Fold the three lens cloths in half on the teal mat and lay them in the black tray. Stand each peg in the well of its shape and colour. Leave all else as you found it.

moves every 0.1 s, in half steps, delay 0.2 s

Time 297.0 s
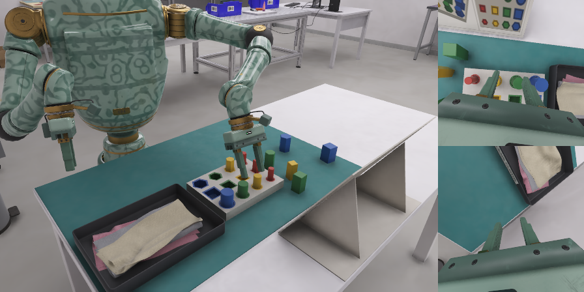C529 R408614431512594468532466412039e349605475 L529627446524590463416500445049e536553532

L575500557503500501500
L572500556503500503500
L573502557e513490549
L573502557504500500504
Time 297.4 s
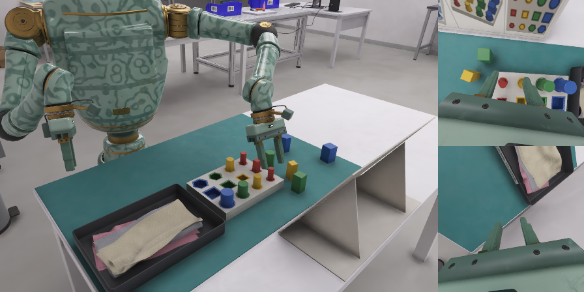C529 R408614431512594468532466412039e349605475 L545627458523591464416500446052e541552545

L573500557504500500500
L573502557503502503500
L575502557
L574500555503500501500
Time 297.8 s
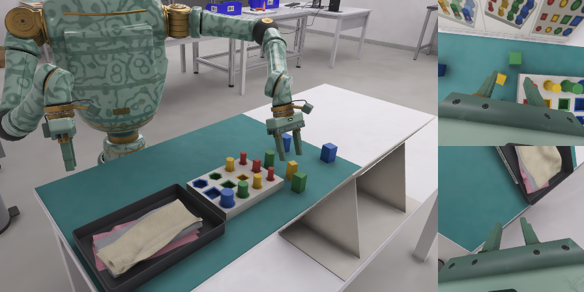C529 R408614431512594468532466412039e349605475 L561628471522592467415500447056e543551556

L572500556503500501500
L572500556503502501503
L573502557503500501500
L573504557503500501500
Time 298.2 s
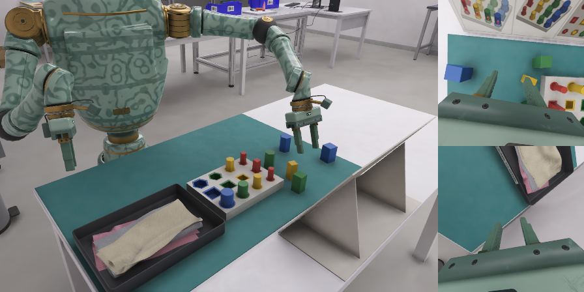C529 R408614431512594468532466412039e349605475 L577628483520593468415500448056e544551564

L572504556503500501500
L567504554
L553502542502500499500
L537502530
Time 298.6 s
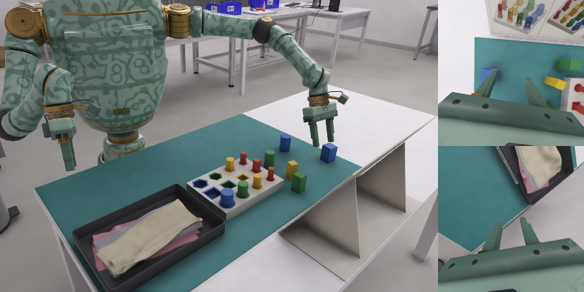C529 R408614431512594468532466412039e349605475 L592629495518594470415500448059e544552567

L519502513
L506500504500500500500
L501498502
hold
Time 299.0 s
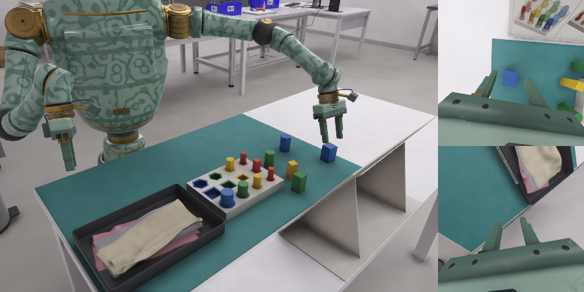C529 R408614432512594468532466412039e349605475 L601630501518594470414500448059e544553566

hold
L499506498
L499516498
L500526500500498500500e500504485
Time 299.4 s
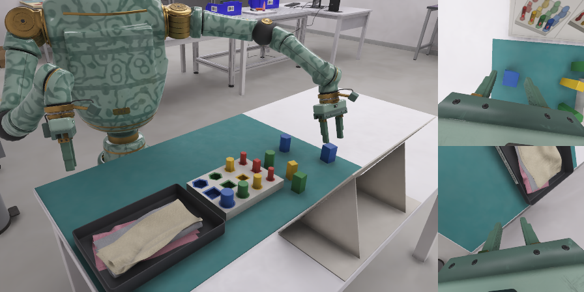C529 R408614431512594468532466412039e349605475 L601630501518594470414500448059e544553566

L500532500
L497532499
L498532501
L498526501
